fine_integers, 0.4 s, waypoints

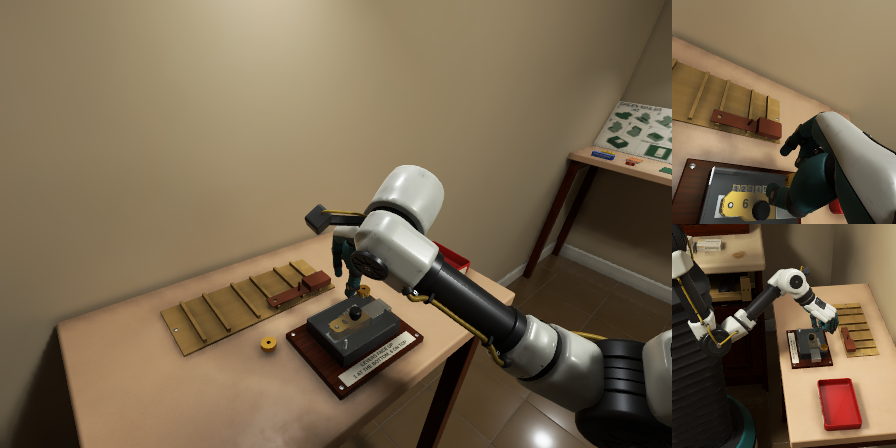R 432 -381 957, 3 0 -100, 68 -73 3, 22, tips 14 21 124, 15 73 125, 6 44 74, -10 40 66, -21 39 59. Base. Camera 276 65 1313, 33 -82 -47, -90 -42 9
43236,-38125,95725,29053,11520,433,2223,1435,2111,12380,1532,7306,12525,582,4361,7379,-971,4027,6572,-2105,3857,5934,0,0,0

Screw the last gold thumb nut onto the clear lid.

46239,-33523,95856,25092,18658,442,2242,1413,2053,12380,1524,7233,12522,584,4368,7429,-976,4025,6592,-2072,3860,5955,-17,-10,-1
